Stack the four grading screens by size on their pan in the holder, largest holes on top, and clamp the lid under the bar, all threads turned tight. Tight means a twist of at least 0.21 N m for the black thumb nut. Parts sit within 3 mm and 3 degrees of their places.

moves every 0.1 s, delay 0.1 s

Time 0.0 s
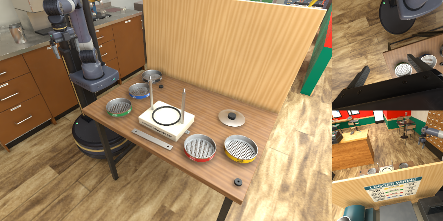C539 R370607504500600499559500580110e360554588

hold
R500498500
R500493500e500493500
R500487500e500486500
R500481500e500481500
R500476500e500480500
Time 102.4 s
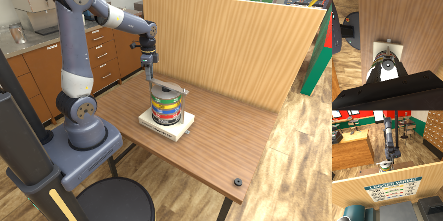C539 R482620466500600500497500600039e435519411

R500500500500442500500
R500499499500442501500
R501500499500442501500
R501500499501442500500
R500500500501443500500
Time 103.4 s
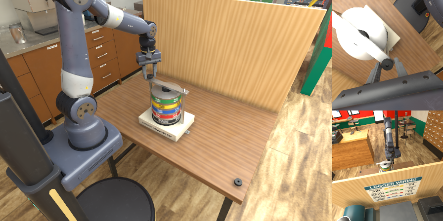C539 R482620466500600500419500442039e435519411

R500500499500442500500
R500499499500443500500
R500499499500442500500
R500500500501442500500
R500500500501444501500
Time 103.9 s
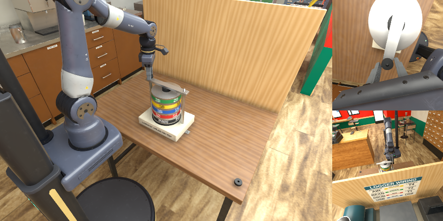C539 R482620466500600500513500401039e435519410

R500500499500454501500
R500500499500468500461
R500500499500483500500
hold
hold
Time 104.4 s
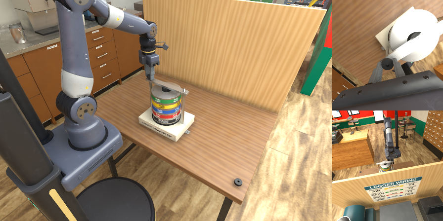C539 R482621466500600500560500420030e436519411

hold
hold
R500499500500524500500
R500499500500548499500
R500499500500558499500
R500499499500558499500
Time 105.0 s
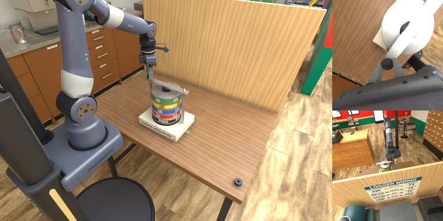C539 R482621466500600500498500400030e435519411

R500499499500558499500
R500499499500558500500
R500499499500558500500
R500499499499559500500
R500499498499557500500
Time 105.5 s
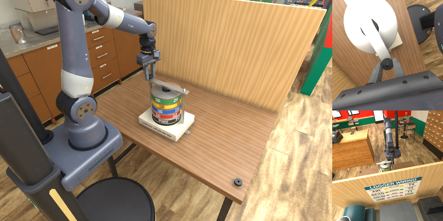C539 R482621467500600500416500446030e435519411

R500499498499557499500
R499499498499558500500
R499499498499559500500
R499499498499558500500
R499499498499558500500
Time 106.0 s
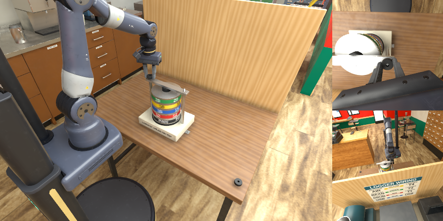C539 R482621467500600500413500549030e436519411

R499499498499558500500
R498499498499558500500
R498499498499558500500
R498499498499558500500
R498499499499558500500
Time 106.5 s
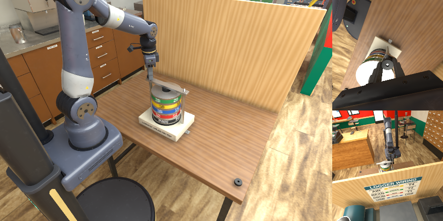C539 R483621466500600501513499599030e435519410

R498499499499558500500
R498499499499558500500
R498500499499557501500
R498500500499558501500
R498500500499558501500
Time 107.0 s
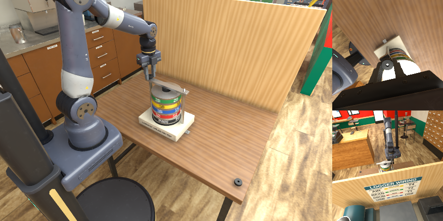C539 R482621466500600500589499545030e435519410

R498500500500558501500
R499500500500555501500
R499499500500547500500
R499499500500533500515
R499499500500517500509
